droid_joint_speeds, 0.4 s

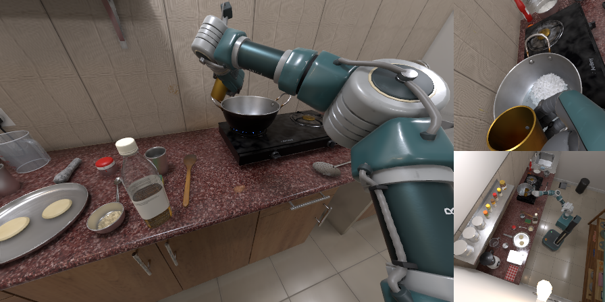R joints 119 8 -95 62 -115 82 -16, 743 34 1187, 82 40 -41, 23 -89 -40, 50, tips 15 12 124, 20 76 126, 3 77 126, -13 75 122, -28 67 109. Torso joints 556. Base. Head 2 35. Camera 143 2 1295, 82 3 -58, 4 -100 0

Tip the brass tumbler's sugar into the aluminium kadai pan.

[0.08, -0.04, -0.26, 0.51, -0.25, 0.24, 0.09, 0.64, 0.003, 0.001, 0.002, 0.000, 0.000, 0.000, -0.002, -0.003, -0.001, 0.000, 0.000, 0.000, 0.000, 0.000, 0.000, 0.000, 0.000, 0.000, 0.000, 0.00, 0.00]
